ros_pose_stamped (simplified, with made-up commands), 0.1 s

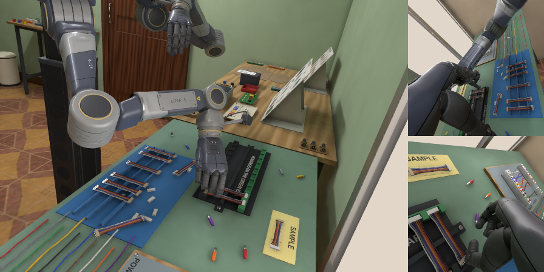R 510 -222 44, 1 -2 -100, 47 -88 2, 10, tips 17 29 107, 18 65 108, 6 43 74, -10 40 66, -21 39 60. L 248 40 319, 10 -24 -97, -37 89 -26, 96, tips 15 12 123, 21 -106 124, 4 -106 125, -13 -107 122, -28 -104 102. Base. Camera 633 -815 490, -25 87 -44, 94 33 12
right_pose: {position: {x: 0.5096, y: -0.2220, z: 0.0439}, orientation: {x: 0.970, y: 0.241, z: 0.004, w: 0.009}}
right_gripper: {position: 0.0103}
right_thumb: {thumb_x: 0.0175, thumb_y: 0.0289, thumb_z: 0.1069}
right_index: {index_x: 0.0177, index_y: 0.0649, index_z: 0.1082}
right_middle: {middle_x: 0.0065, middle_y: 0.0434, middle_z: 0.0743}
right_ring: {ring_x: -0.0098, ring_y: 0.0405, ring_z: 0.0657}
right_little: {little_x: -0.0212, little_y: 0.0388, little_z: 0.0598}
left_pose: {position: {x: 0.2485, y: 0.0399, z: 0.3186}, orientation: {x: -0.195, y: 0.972, z: -0.128, w: 0.024}}
left_gripper: {position: 0.0960}
left_thumb: {thumb_x: 0.0151, thumb_y: 0.0120, thumb_z: 0.1231}
left_index: {index_x: 0.0211, index_y: -0.1057, index_z: 0.1242}
left_middle: {middle_x: 0.0040, middle_y: -0.1062, middle_z: 0.1253}
left_ring: {ring_x: -0.0125, ring_y: -0.1069, ring_z: 0.1215}
left_little: {little_x: -0.0281, little_y: -0.1044, little_z: 0.1022}
base: {forward: 0.0000, left: 0.0000, turn_left: 0.000}

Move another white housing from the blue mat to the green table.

right_pose: {position: {x: 0.4761, y: -0.2570, z: 0.0446}, orientation: {x: 0.924, y: 0.382, z: 0.003, w: 0.006}}
right_gripper: {position: 0.0101}
right_thumb: {thumb_x: 0.0174, thumb_y: 0.0295, thumb_z: 0.1069}
right_index: {index_x: 0.0177, index_y: 0.0648, index_z: 0.1081}
right_middle: {middle_x: 0.0057, middle_y: 0.0436, middle_z: 0.0744}
right_ring: {ring_x: -0.0098, ring_y: 0.0405, ring_z: 0.0655}
right_little: {little_x: -0.0210, little_y: 0.0388, little_z: 0.0598}
left_pose: {position: {x: 0.2485, y: 0.0401, z: 0.3187}, orientation: {x: -0.195, y: 0.972, z: -0.127, w: 0.024}}
base: {forward: 0.0000, left: 0.0002, turn_left: 0.000}
